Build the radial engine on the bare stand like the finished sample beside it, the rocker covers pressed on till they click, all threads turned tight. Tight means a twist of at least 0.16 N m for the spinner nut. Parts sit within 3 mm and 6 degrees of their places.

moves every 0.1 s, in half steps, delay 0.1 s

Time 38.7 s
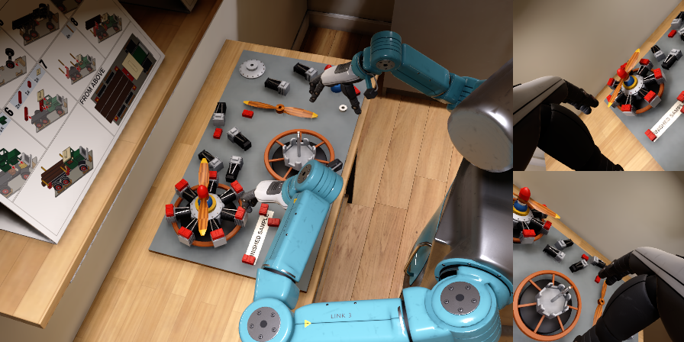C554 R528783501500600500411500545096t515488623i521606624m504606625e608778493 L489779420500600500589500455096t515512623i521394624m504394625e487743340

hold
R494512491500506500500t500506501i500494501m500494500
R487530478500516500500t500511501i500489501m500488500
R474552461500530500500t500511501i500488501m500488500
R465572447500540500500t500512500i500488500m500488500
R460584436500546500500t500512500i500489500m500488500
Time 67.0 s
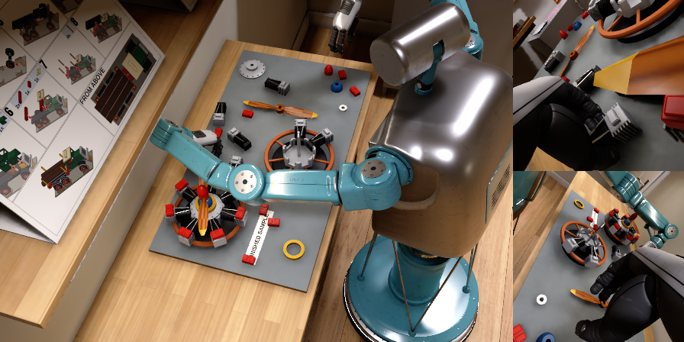C554 R541805578500600499438499421039t515520624i521573626m504574626e615789617 L439850514500600500428500430032t515476624i521429625m504429625e474803456

Lt500502500i500499500m500505500
Lt501496500i500502500m500501500
Lt501488498i500506499m500502499
Lt502480495i500511497m500503498
Li499512497m500505498
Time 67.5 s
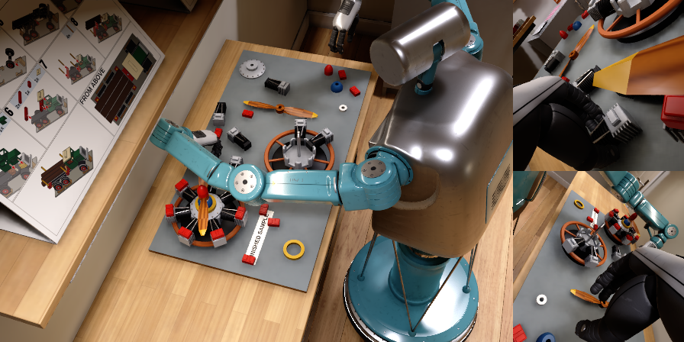C554 R541805578500600499438499421039t515520624i521573626m504574626e615789617 L439850513500600500428500430027t515474624i521432625m504431625e474803456

Lt501481494i499514496m500508497
L503486500m500508498
L508458499
L528434493501506498500
L557422483501512498500e490488439
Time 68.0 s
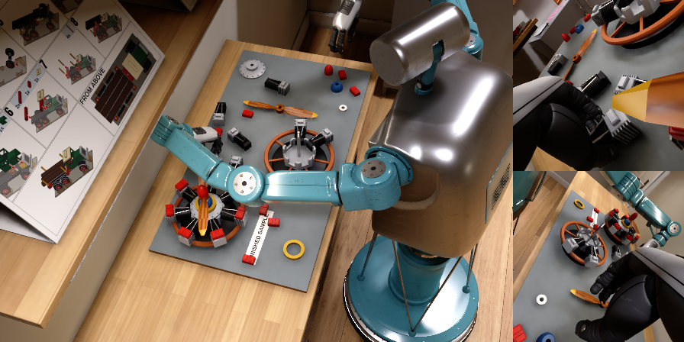C554 R541805578500600499438499421039t515520624i521573626m504574626e615789617 L441845513500600500428500430027t515474624i521432625m504432625e473802454

L583420474500514500500
L601424470498516499500
L611432467500520497500
L614440467500520497500
L618448465500520497500e503494452
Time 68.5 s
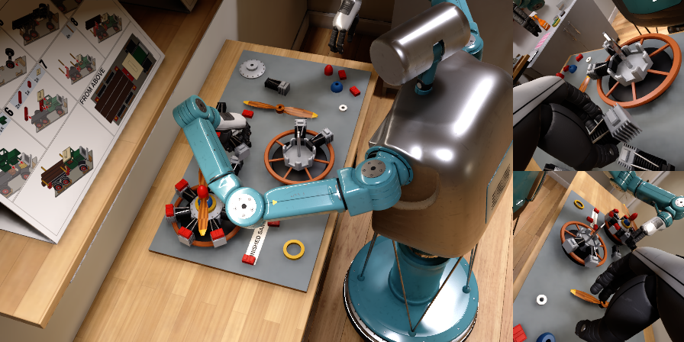C554 R541805578500600499438499421039t515520624i521573626m504574626e615789617 L467824506499600500418499443026t515474624i521432625m504432625e472801435

L622456465500522497500e504492461
L623466464500522497500e504496468
L626480463500522497500e504502474
L620508464500522497500
L607544469500520497500
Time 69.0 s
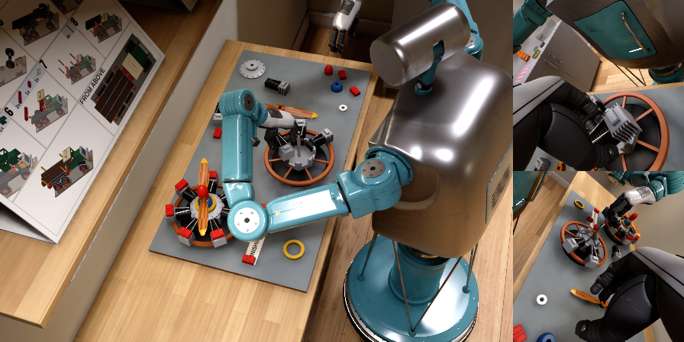C554 R541805578500600499438499421039t515520624i521573626m504574626e615789617 L496817497499600500409499458026t515474624i521432625m504432625e473800428

L581568477500514497500
L545574489
L518560496501502498500
L506532499501502498500
L500508500
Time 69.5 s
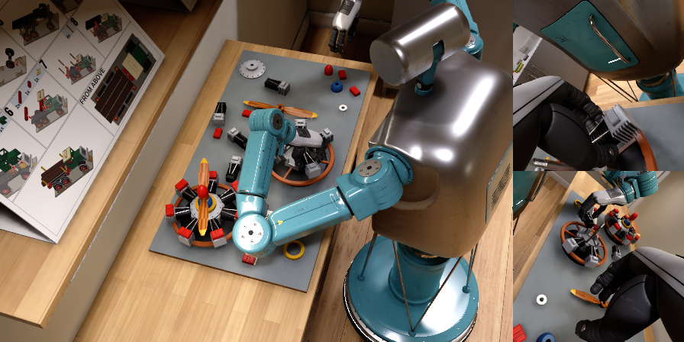C554 R541805578500600499438499421039t515520624i521573626m504574626e615789617 L511832493500600500406500466026t515474624i521432625m504432625e476808422

hold
hold
L499500502498500499500
L499504502494500498500
L500506500492502497500
L500510500
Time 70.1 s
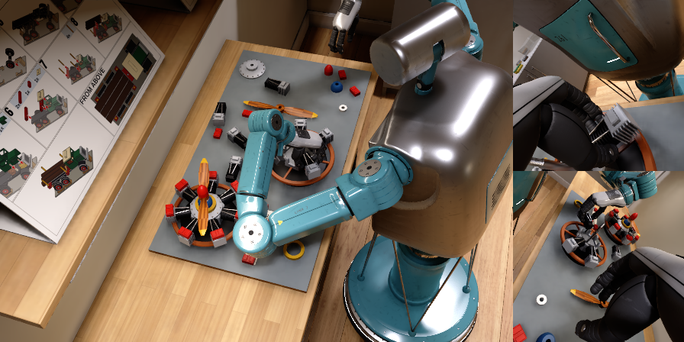C554 R541805578500600499438499421039t515520624i521573626m504574626e615789617 L511833493501600498406500467026t515474624i521432625m504432625e476808423

L500510500
L500512500497500500500
L499512502496500499500
L499512502
L500512500497500498500
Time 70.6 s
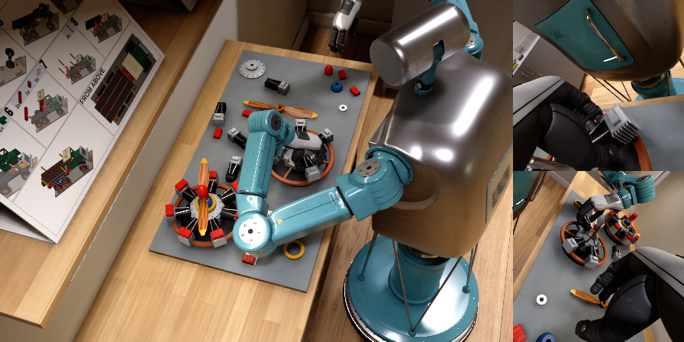C554 R541805578500600499438499421039t515520624i521573626m504574626e615789617 L511836493502600494405500468026t515474624i521432625m504432625e476810425

L500512500
L500512500
L500510500
L500510500503500502500
L500508500
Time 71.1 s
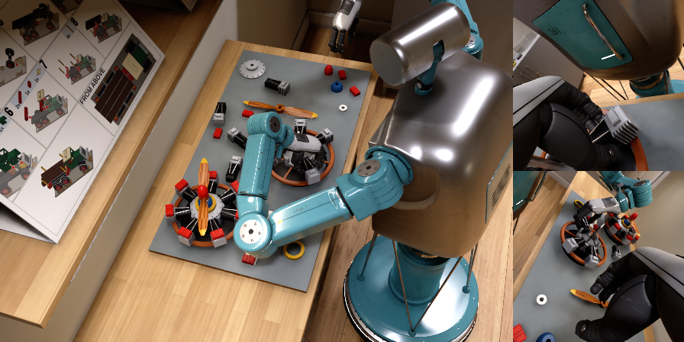C554 R541805578500600499438499421039t515520624i521573626m504574626e615789617 L511839493503600493405501468026t515474624i521432625m504432625e477811424

Lt500481495
hold
hold
Lt500487497i500509498m500505499
L499498502t500496499i500503499m500502499
Lt500501500i500499500m500499500
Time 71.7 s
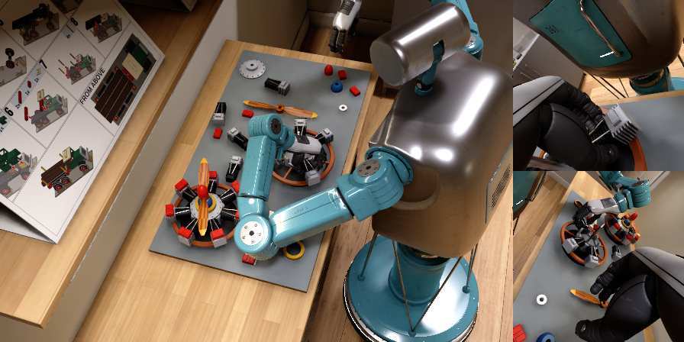C554 R541805578500600499438499421039t515520624i521573626m504574626e615789617 L511840493502600495405500468027t515474624i521432625m504432625e477811424

Lt500501500i500499500m500499500
L500498500t500502500i500498500m500498500
L500494500t500502500i500498500m500498500
L500488500t500503500i500497500m500496500
L500480500t500500499i500501500m500501500
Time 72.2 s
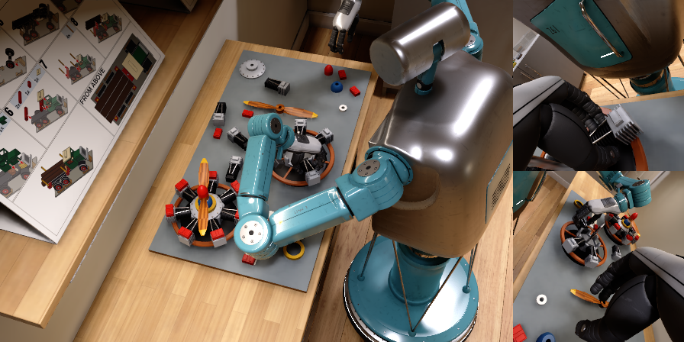C554 R541805578500600499438499421039t515520624i521573626m504574626e615789617 L510838493502600495405500468033t515477624i521429625m504429625e477811424

L498460496500498500500t500499500m500501500
L491444486500494500500i500502500e492466487
L467450451502480501500
L443470416502464501500
R500500497 L428490395502456501500
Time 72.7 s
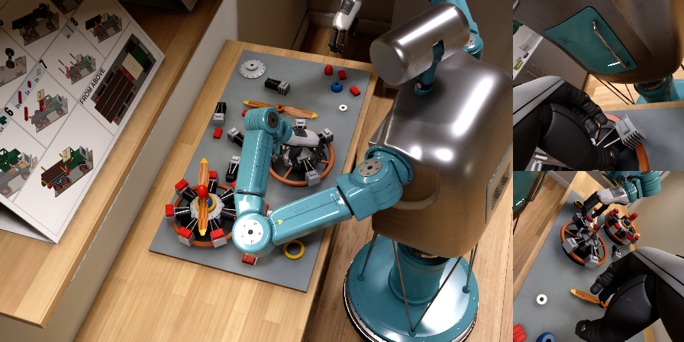C554 R541805578500600499438499421039t515520624i521573626m504574626e615789617 L507829489502600495408500461032t515476624i521430625m504429625e476805419

L426504391502454501500
L425512393502454501500
L423518392500454503500
L424522390500456503500
L426526391500456503500e582426449
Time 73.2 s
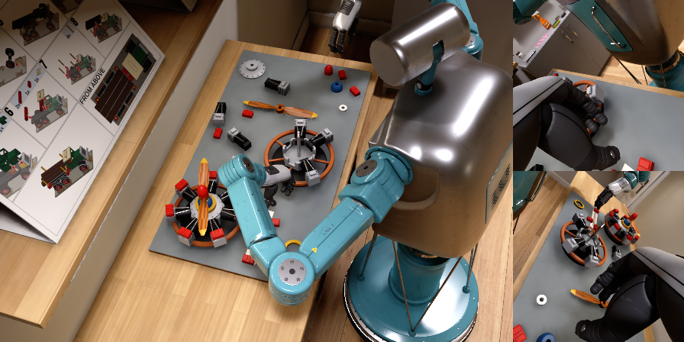C554 R541805577500600499438499421039t515520624i521573626m504574626e615789617 L486830458502600499434501425032t515476624i521430625m504429625e503782380

L426530394500456503500
L432534400500458503500
L450540423499468502500
L468542452498480503500
L484528478498490503500
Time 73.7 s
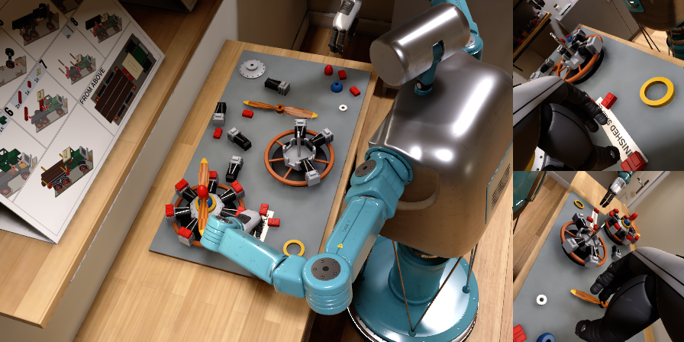C554 R541805577500600499438499421039t515520624i521573626m504574626e615789617 L471838435501600501462501408032t515476624i521430625m504429625e513773375

hold
L500500500
hold
hold
L502522501
L500542503501502498500
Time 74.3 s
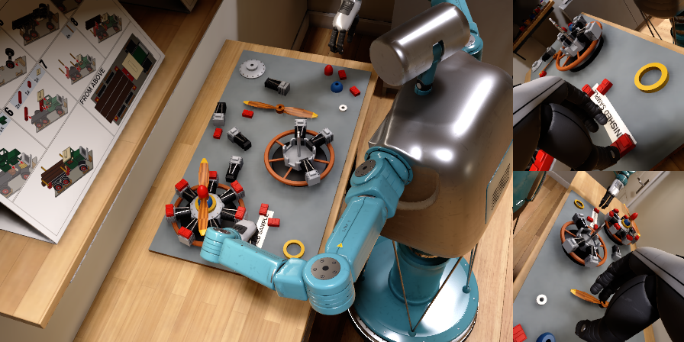C554 R541805578500600499438499421039t515520624i521573626m504574626e615789617 L468842432500600500466500406032t515476624i521430625m504429625e513773375

L499546502
L500538500500500500500t500498500i500503500m500503500
L500526500t500496500i500505500m500505500
L500516500t500496500i500505500m500505500
L500508500t500496500i500505500m500505500
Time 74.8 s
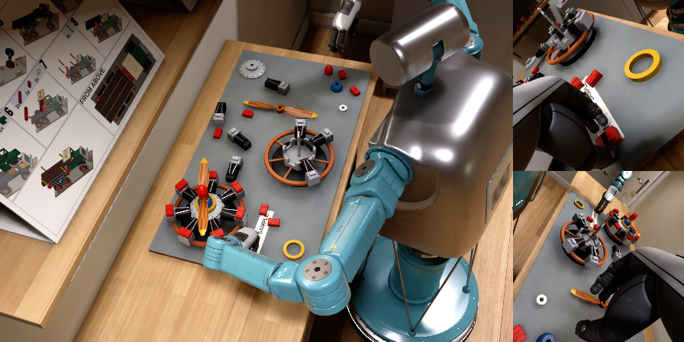C554 R541805578500600499438499421039t515520624i521573626m504574626e615789617 L468851433500600500465500406026t515474624i521433625m504433625e511776376

Lt500496500i500505500m500505500
Lt500496500i500505500m500505500
Lt500496500i500505500m500506500
Lt500499500i500501500m500501500
Lt501492498i500505498m500502499
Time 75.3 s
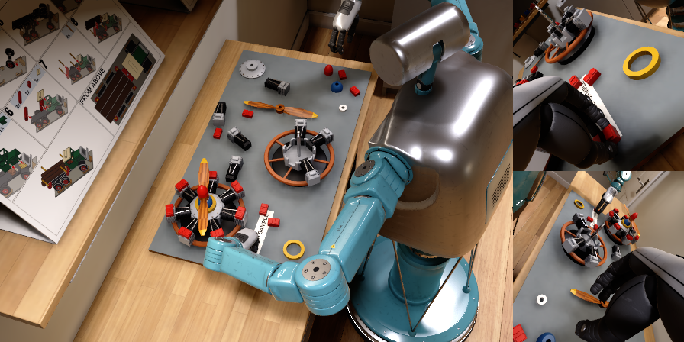C554 R541805578500600499438499421039t515520624i521573626m504574626e615789617 L469852433500600500466500406017t515471625i521439626m504439626e511776376

Lt501484495i499509496m501504497
Lt502479493i499513495m501506497
Lt502481493
L502488504t502481494i500513496m500507498
L507468510500502500500
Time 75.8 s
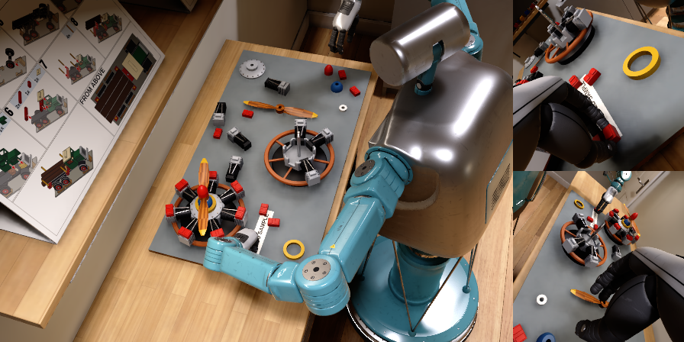C554 R541805578500600499438499421039t515520624i521573626m504574626e615789617 L469852433500600500466500406015t515469624i521439625m505439625e511776376

L521454533500508500500m500507497
L542454565500514500500
L555458590500518500500
L563462600500520500500
L563464600501520498500
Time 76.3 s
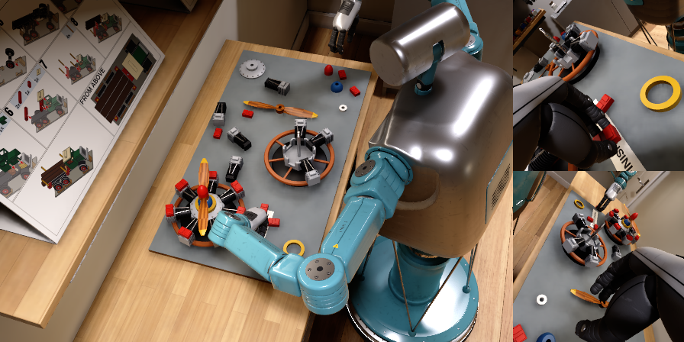C554 R541806578500600499438499421039t515520624i521573626m504574626e615789617 L478841447500600499456499410015t515469624i522440625m504439625e509777377

L564466599501520498500
L564468599501520498500
L564470602501520498500
L564472602501520498500e417576586
L564472602502520501500e418568606
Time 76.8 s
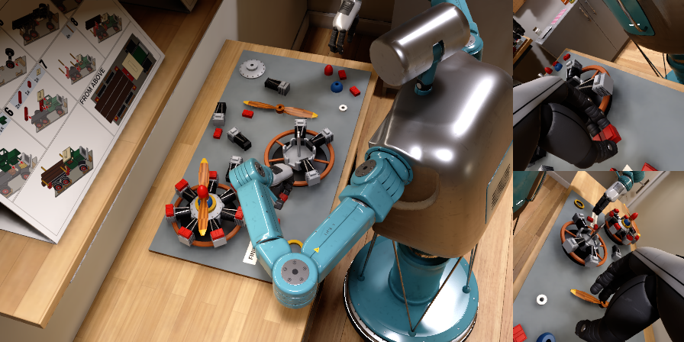C554 R541805577500600499438499421039t515520624i521573626m504574626e615789617 L493833471500600499441500419015t515469624i522440625m504439625e495790386

L564474602502520501500e423556622
L566476603501520498500e431546638
L566478603501522498500e444530647
L566482603501522498500
L566486603501520498500
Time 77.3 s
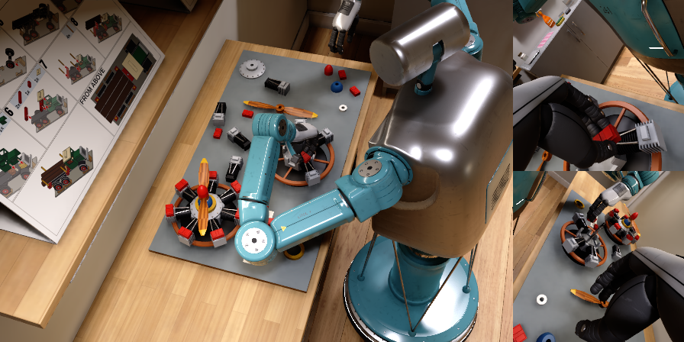C554 R541806578500600499438500421039t515520624i521573626m504574626e615789617 L510827498500600499427500431015t515469624i522440625m504439625e476804419

L566494603501520498500
L556508586503518500500
L537528557503512500500
L519532529503506500500
hold
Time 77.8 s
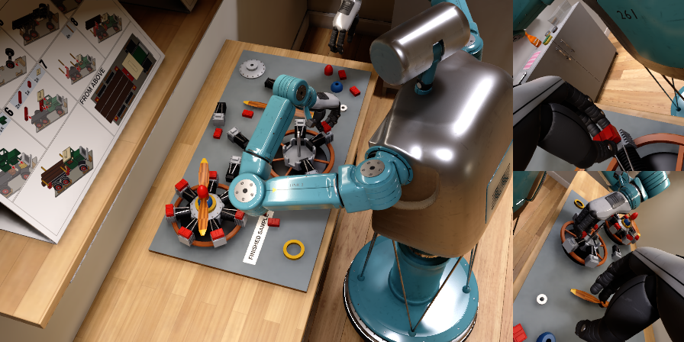C554 R541806578500600499438499421039t515520624i521573626m504574626e615789617 L525828522500600500417500444015t515469624i522440625m504439625e474808453

hold
hold
L500500500500500500500
L500502500
L499506502500498500500
L499512502500496500500
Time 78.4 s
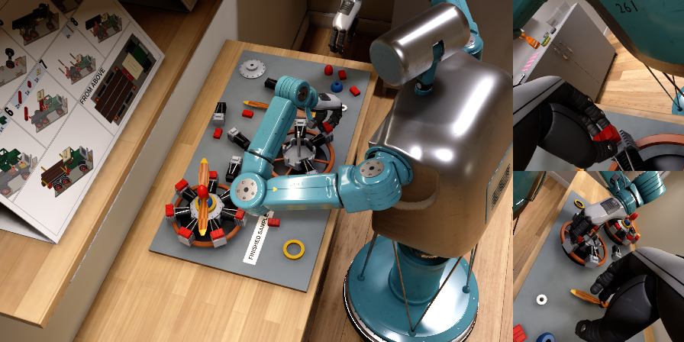C554 R541805578500600499438499421039t515520624i521573626m504574626e615789617 L526830522500600500416500445015t515469624i522440625m504439625e474808453

L500514500
L500514500
L500512500
L500508500
L500504500
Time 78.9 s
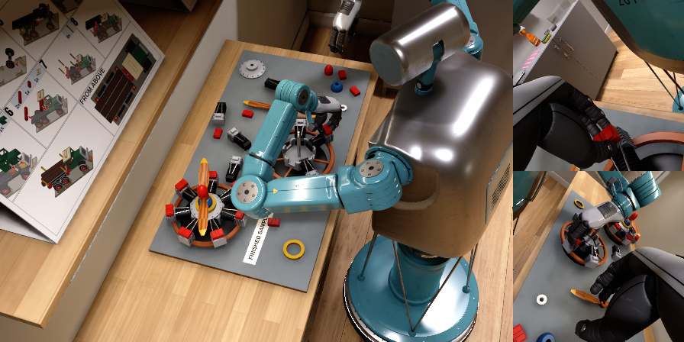C554 R541805578500600499438499421039t515520624i521573626m504574626e615789617 L525833523500600500417500444015t515469624i522440625m504439625e475810452

hold
hold
Lt501490497i499507498m500503499
L500498500t500501500i500501500m500501500
Li500499500m500499500
Lt500501500i500498500m500498500
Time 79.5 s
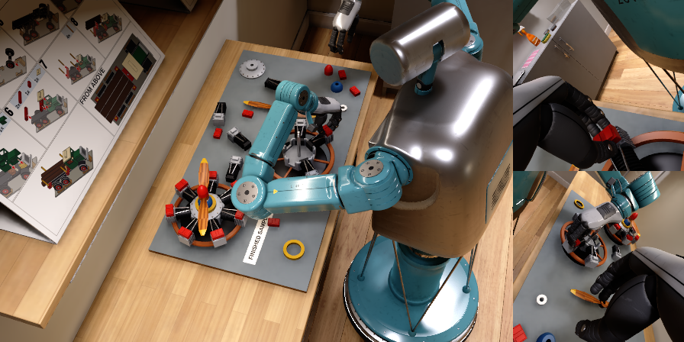C554 R541805578500600499438499421039t515520624i521573626m504574626e615789617 L525833523500600500417500444017t515471624i522439626m504439626e475810452

L498494499t500501500i500498500m500497500
L500488500t500502500i500497500m500497500
L500480500t500505500i500494500m500495500
L502476501t500503500
L510482507
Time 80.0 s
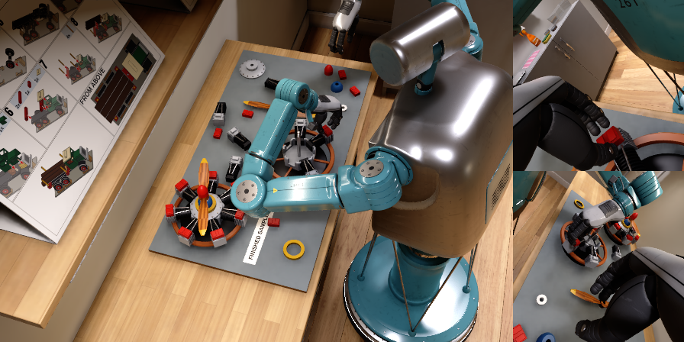C554 R541805578500600499438499421039t515520624i521573626m504574626e615789617 L525830522500600500417500444026t515475624i522434626m504434626e474808452

L518492513497500500500
L520500517
L517504515500500500500
L511510508
L504514501
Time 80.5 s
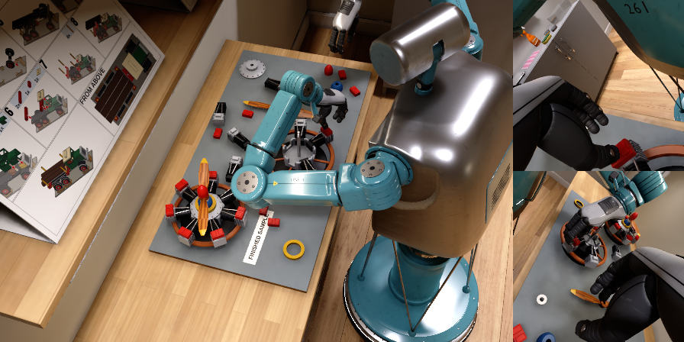C554 R541806578500600499438499421039t515520624i521573626m504574626e615789617 L529829526500600499417500444028t515475624i522432626m504432626e475808457

L500518500
L500522500
L500522500
hold
hold
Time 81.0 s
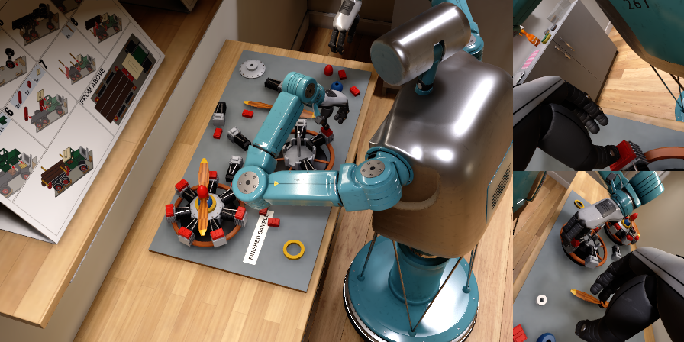C554 R542805577500600499438499421039t515520624i521573626m504574626e615789617 L530830526499600499418499443028t515475624i522432626m504432626e476808458

Lt500500501
hold
hold
hold
R498510506500520500500t500497500i500503500m500503500 L498504499
R499522512500544500500 L498488499
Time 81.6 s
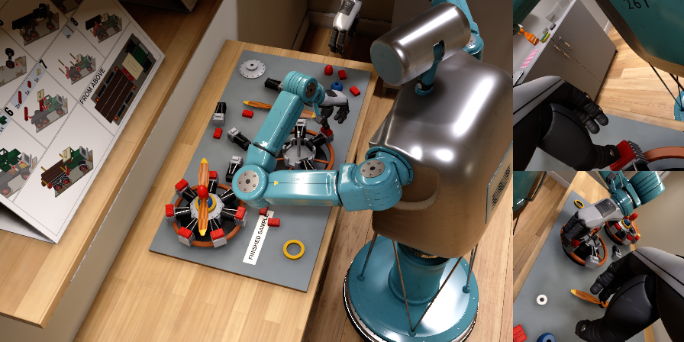C554 R541806577500600499437499422039t515520624i521573626m504574626e615789617 L530830526499600499418498443028t515475624i522432626m504432626e476808458

R503534520500566500500 L494468495502498497500
R503540522500582500500 L482448487501494498500e489466485
R503544522500590500500 L458440469500488500500
R502546524500594500500 L433438453500480500500
R502548524500594500500 L417444441501476498500
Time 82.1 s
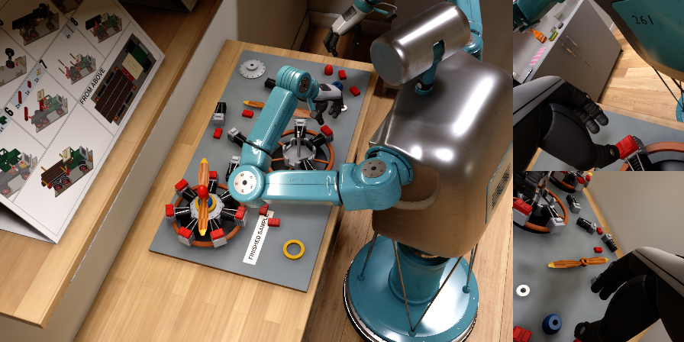C554 R542817584500600500401500487044t515517624i521576626m504576626e630789615 L521818520500600500423500437028t515475625i522432626m504432626e472801450

R502546524500594500500 L412450438500476500500
R501546526502594501500 L407458437500474500500
R501546526502594501500e448516507 L406462436499474502500
R499546524500594500500e431520506 L406470436497472500500
R501546526500596500500e420526504 L410476437500474500500
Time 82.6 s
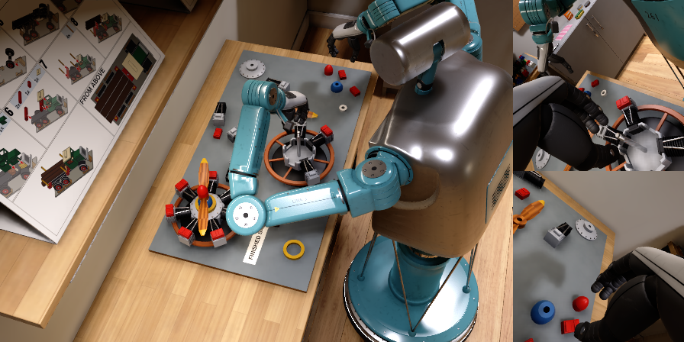C554 R543829590500600500425500566044t515517624i521576626m504576626e621793616 L497806503500600500440500420028t515475625i522432626m504432626e473795426

R501548526500594500500e415526497 L426490448500478500500
R501546523501590498500e420508498 L446500463499484502500
R501544518501570498500e438496497 L471504482
R501536513503546500500e461494496
R502522507501524498500e481498499 L500500500500500500500
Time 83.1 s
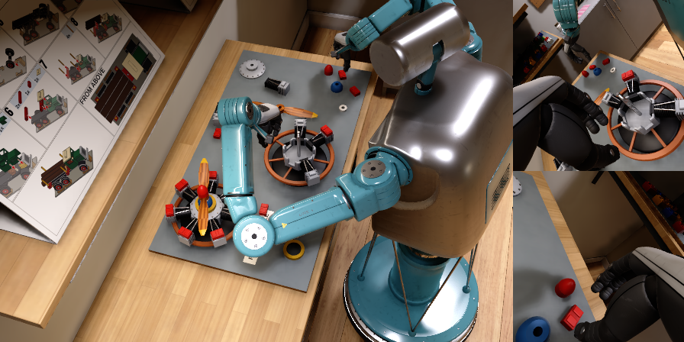C554 R543840595499600500480500598044t515517624i521576626m504576626e606796616 L485805495500600500450500414028t515475625i522432626m504432626e476795416

hold
hold
L502500501
hold
R499510502
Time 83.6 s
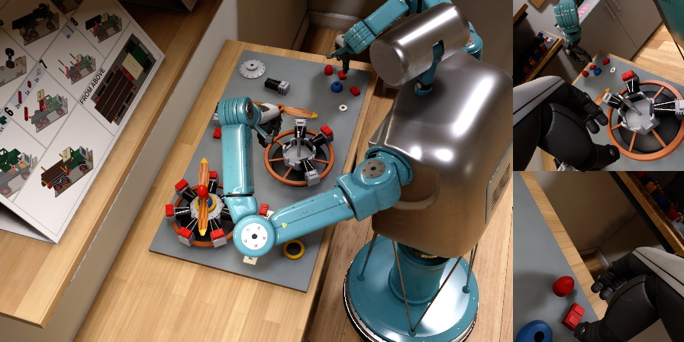C554 R543841595500600500487500599044t515517624i521576626m504576626e603795615 L485805495500600500450500413028t515475625i522432626m504432626e476795416

R497530500e502498501
R497544500499500502500e500494500
R497544500e499492502
R500534500t501506500i500494500m500495500e497496500
R500522500
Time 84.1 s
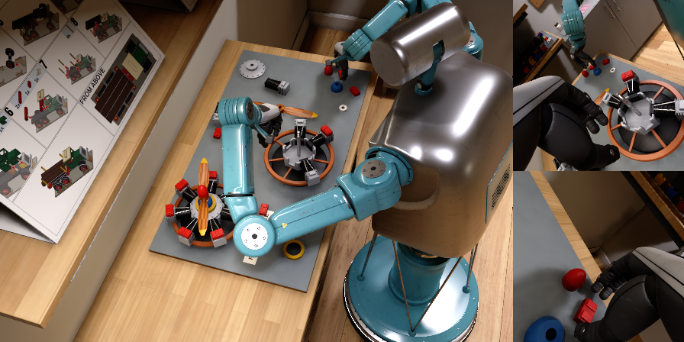C554 R543850596499600500487500599044t515517624i521576626m504576626e603795615 L485806495500600500450500413028t515475625i522432626m504432626e476795416

R500510500t500506500i500494500m500495500
Rt500505500i500494500m500494500
Rt500504500i500494500m500495500
Rt500501500i500496500m500494500
Rt500504499i500496499m500499499
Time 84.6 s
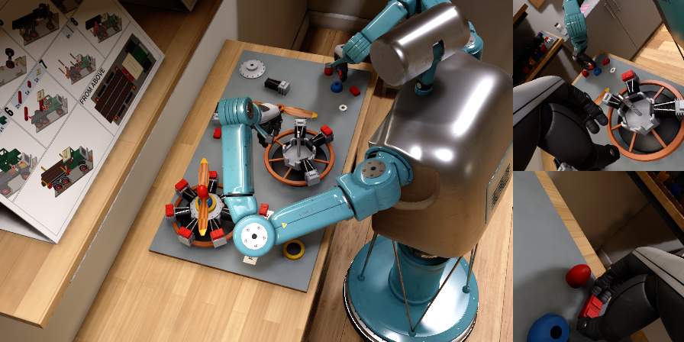C554 R543852596499600500487500599029t515523625i521567626m504568626e603795615 L485805495500600500450500414028t515475625i522432626m504432626e476795416

Rt501512497i500492497m500497498
Rt502520495i500489497m500496498
Rt502521494i500487496m500494498
Rt502521494
R500496500i499486496
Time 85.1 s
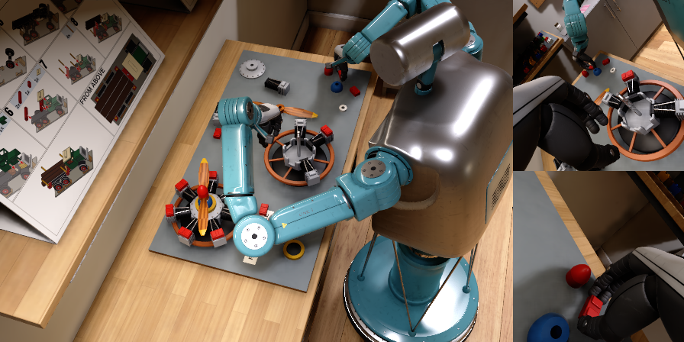C554 R543852596499600500487500599027t515525624i522567626m504568625e603795615 L485806495500600500450500414028t515475625i522432626m504432626e476795416

R500478497500498500500m500493498
R494454491500494500500e494466501
R479438465500478500500e472438497
R463432436500462500500e453432490
R451440417501450498500e444448489
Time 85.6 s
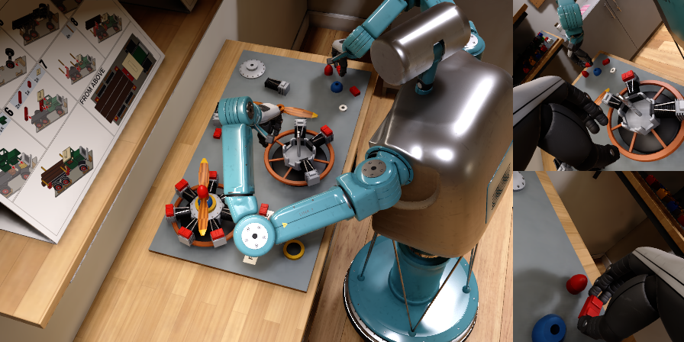C554 R539840588499600500472500596027t515525624i521567626m504567625e598785615 L485806495500600500450500414028t515475625i522432626m504432626e476795416

R447448409500444500500e440462481
R445456405498442499500e439470478 L500500500
R445458403500442500500e441472476
R445464403500442500500e440476471
R443468401500440500500e444480471
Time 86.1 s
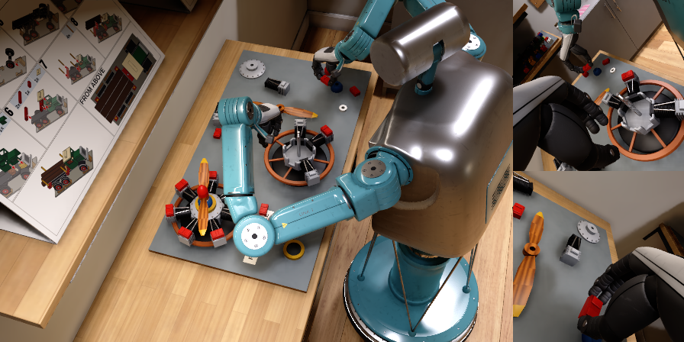C554 R525828564500600500428500569027t515525624i521567626m504567625e581776608 L485805495500600500450500414028t515475625i522432626m504432626e476795416

R442474400497438500500e446488468
R442480400497438500500e444502464
R443490401499440502500
R447502407499444502500
R462522433499460502500
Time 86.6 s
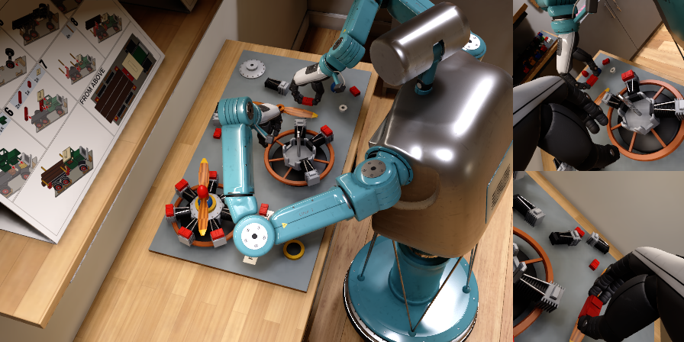C554 R511824540500600500403500526027t515525624i521567626m504567625e569775601 L485806495500600500450500414028t515475625i522432626m504432626e476795416

R479536465499476502500
R492530487
R497512498
hold
hold
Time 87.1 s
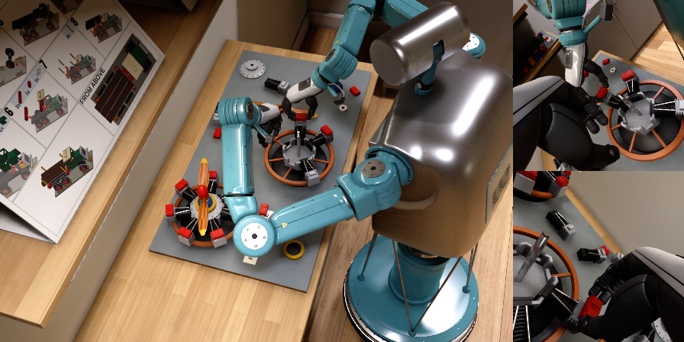C554 R507829533500600500401500511027t515525624i521567626m504567625e564780597 L485806495500600500450500414028t515475625i522432626m504432626e476795416

hold
R499508502498502499500
R496514502497502498500
R496516502
R499514502
R500512500
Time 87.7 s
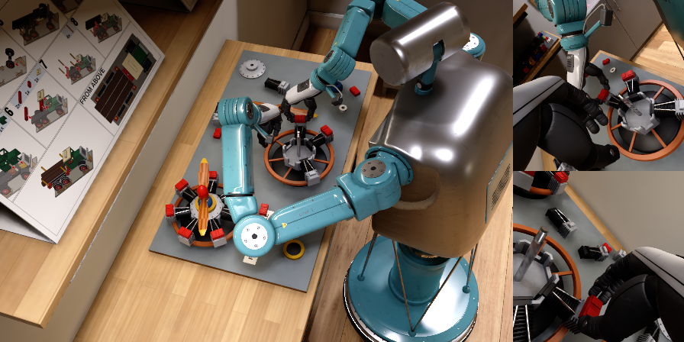C554 R506832533500600498401501512027t515525624i521567626m504567625e564782597 L485806495500600500450500413028t515475625i522432626m504432626e476795416

R500508500
R500504500
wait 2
R500500500t501510498i500493498m500497499
Rt500499500i500499500m500499500
Ri500501500m500501500
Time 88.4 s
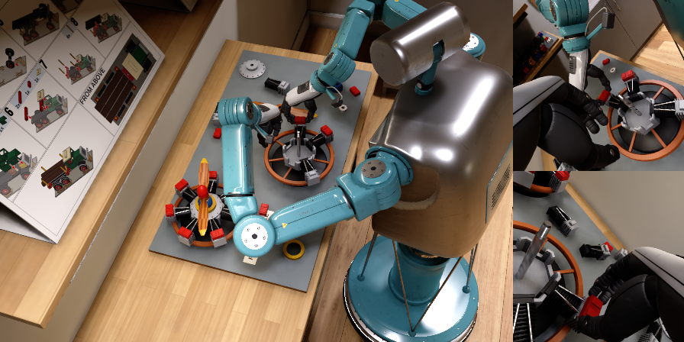C554 R506833533500600498401501512027t515525624i521567626m504568625e564783597 L485806495500600500450500414028t515475625i522432626m504432626e476795416

R500498500t500499500i500502500m500502500
R500494500t500499500i500503500m500503500
R500488500t500498500i500503500m500503500
R500482500t500495500i500506500m500505500
R497478500t500497500
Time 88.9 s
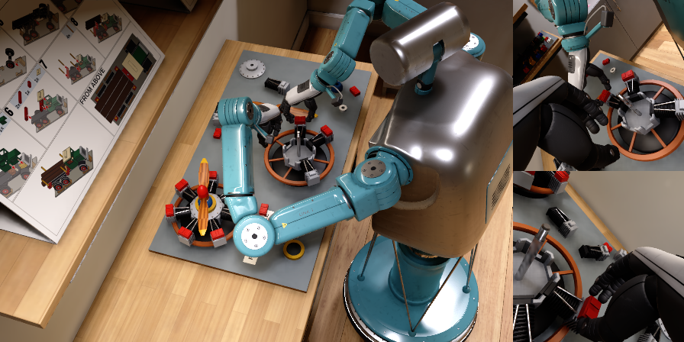C554 R506832533500600498401501512033t515522624i521570626m504571625e564782597 L485806495500600500450500414028t515475625i522432626m504432626e476795416

R485482504503502500500i500503500
R474490506
R468498506502500501500
R471504506
R485510504e495500494
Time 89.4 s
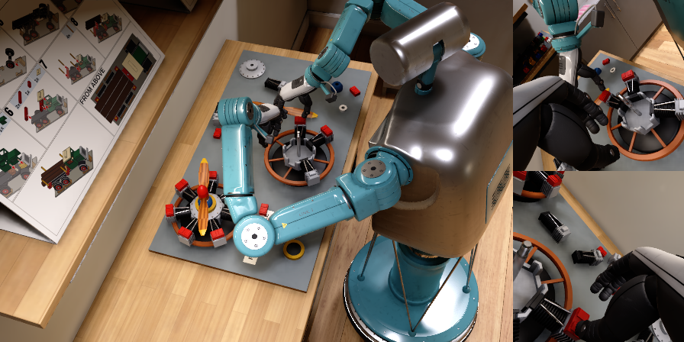C554 R501829534500600500401500512040t515519624i521575626m504575625e562781595 L485806495500600500450500413028t515475625i522432626m504432626e476795416

R494514501
R500518500
R502522501
R502524501
hold
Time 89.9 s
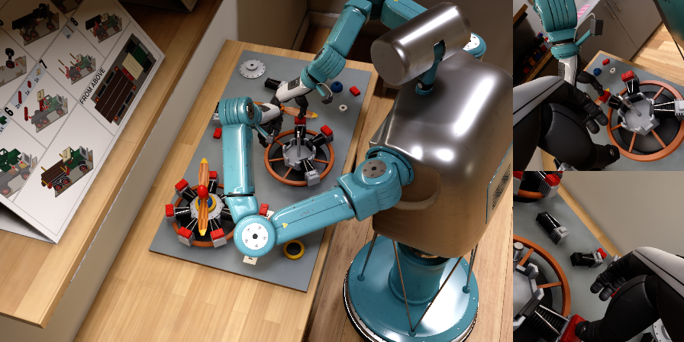C554 R500830534500600499401500512041t515519624i521575626m504575625e562781595 L486805495500600500450500414028t515475625i522432626m504432626e476795416

R500522503
R500522503t501501501
hold
R502524501t502502501
R502528501
